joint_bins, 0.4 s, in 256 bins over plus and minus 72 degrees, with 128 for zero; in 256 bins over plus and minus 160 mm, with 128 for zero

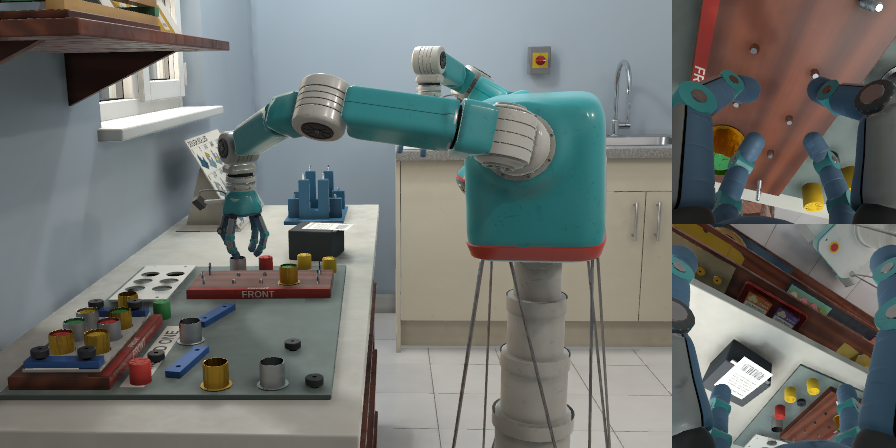R joints 81 81 -42 138 119 -101 -9, 280 -265 258, 0 0 -100, 0 100 0, 126, tips 0 -73 123, 72 0 123, 0 72 123, -72 0 123. L joints 100 36 -107 62 -63 70 32, 584 178 92, 0 -1 -100, 99 -12 0, 46, tips 0 29 123, 30 0 123, 0 -30 123, -29 0 123. Torso joints 399. Base. Camera -73 1598 457, 30 -93 -20, -95 -30 -2

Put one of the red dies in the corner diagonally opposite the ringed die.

128 129 128 128 128 128 127 255 128 128 128 128 128 128 128 128 128 128 128 128 128 128 128 127 128 128 128 92 128 128 128 128 128 128 128 128 128 128 128 128 128 119 136 110
